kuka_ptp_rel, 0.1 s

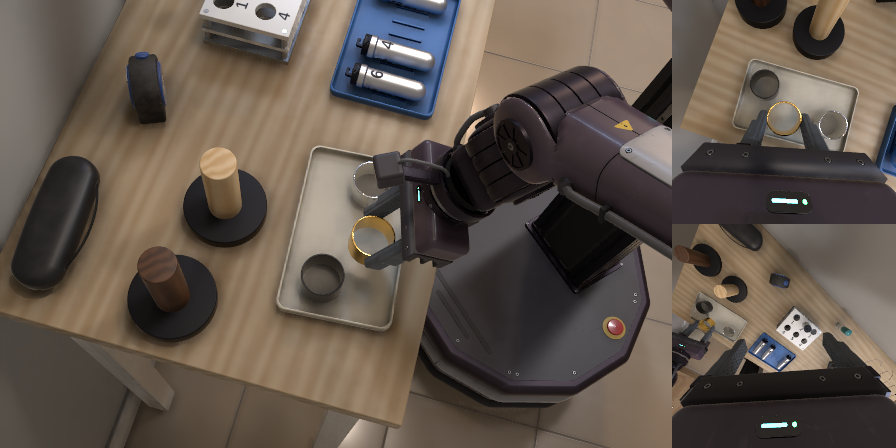R joints -30 143 33 85 -84 44 117, 507 -346 341, 0 0 -100, 0 -100 0, 110. L joints 101 15 -119 110 -49 -22 150, 459 -30 62, 39 -22 -89, -50 -86 0, 47. Torso joints 769. Camera 683 168 756, -25 -31 -92, -86 50 7

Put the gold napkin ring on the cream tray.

R: PTP_REL {A1 0.04, A2 -0.03, A3 0.01, A4 0.06, A5 -0.01, A6 -0.02, A7 0.03}
L: PTP_REL {A1 -1.01, A2 -0.72, A3 -0.20, A4 -1.53, A5 -0.15, A6 0.90, A7 -0.51}
L: GRIP(37.7)
